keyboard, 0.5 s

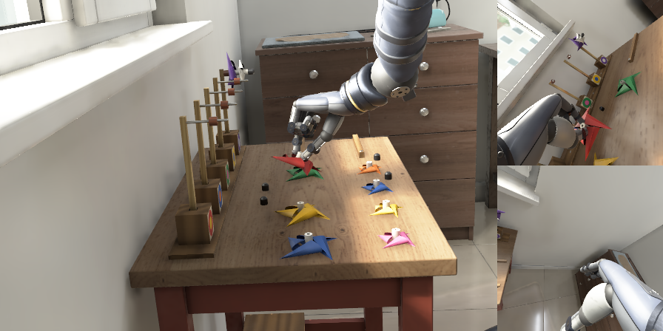R 377 -26 1610, 0 100 0, -76 0 65, 96, tips 15 -12 123, 21 106 124, 4 106 125, -13 107 122, -28 104 102. L 73 297 1053, -46 89 5, 62 36 -70, 0, tips 15 -39 124, 16 -61 126, 7 -44 67, -10 -42 59, -22 -40 54. Base. Camera 393, -2 29 96, 100 8 0

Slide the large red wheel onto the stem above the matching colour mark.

L> a17 r38 s56 e1 j21 thumb 1 -3 0 index 0 1 0 middle 0 0 -3 ring 0 -1 -2 little 0 -1 -2
